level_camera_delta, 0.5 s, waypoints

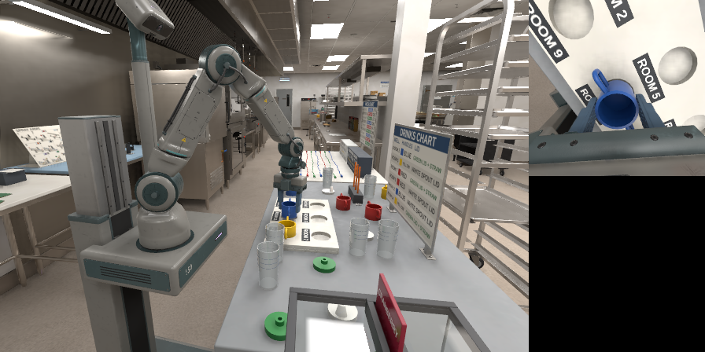R 90 365 921, 0 100 0, 86 0 -51, 56. Base. Camera 422, 0 26 97, 100 0 0

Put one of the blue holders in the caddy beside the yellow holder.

R500515501500501500497 B500500500
